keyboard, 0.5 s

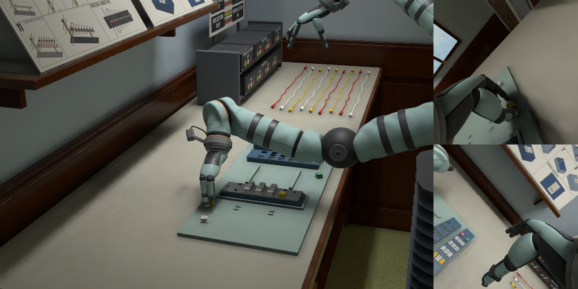R 244 335 1576, 0 100 0, -96 0 30, 81, tips 13 -10 103, 18 89 104, 3 90 105. L -31 605 1186, -1 100 -4, 18 4 98, 11, tips 13 -23 105, 13 -56 105, 5 -36 62. Base. Camera 1429, -1 37 93, 100 2 0

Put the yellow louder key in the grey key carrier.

L> x11 thumb 0 -9 0 index 1 7 -1
